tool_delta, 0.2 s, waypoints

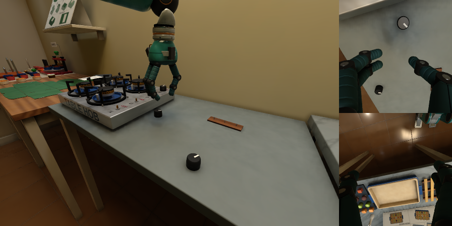R 399 -33 -308, 0 100 0, -71 0 71, 126, tips 0 -75 146, 12 74 147, -12 74 147. L -19 130 412, -2 100 0, 79 2 62, 45, tips 0 32 145, 12 -31 147, -12 -31 147. Base. Head 45 26. Camera 241, 0 44 90, 100 0 0

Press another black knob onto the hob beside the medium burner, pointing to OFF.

R500500500500500500500 L411468509502500503499t500499500i500499500m500500500 B500500500 E499500
